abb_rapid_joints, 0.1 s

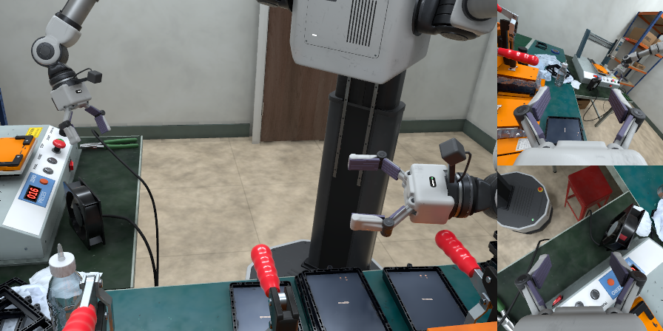R joints 110 32 69 22 -57 31, 590 -403 172, 0 55 -83, 97 22 14, 96. L joints 114 30 84 83 -76 49, 663 281 329, 48 -88 -7, -81 -47 35, 96. Torso joints 738. Camera 1238 493 681, -73 -49 -48, -58 81 5
T_ROB_R: MoveAbsJ [110.1,32.3,69.4,22.0,-57.1,30.6], vmax, fine, tool0;
T_ROB_R: g_MoveTo 96.0;
T_ROB_L: MoveAbsJ [114.2,30.5,83.7,82.7,-75.7,48.9], vmax, fine, tool0;
T_ROB_L: g_MoveTo 96.0;
Set_torso [738.1];

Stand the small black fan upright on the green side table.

T_ROB_R: MoveAbsJ [104.5,30.6,61.3,31.6,-60.9,36.2], vmax, fine, tool0;
T_ROB_L: MoveAbsJ [114.2,30.5,83.7,82.6,-75.8,48.9], vmax, fine, tool0;
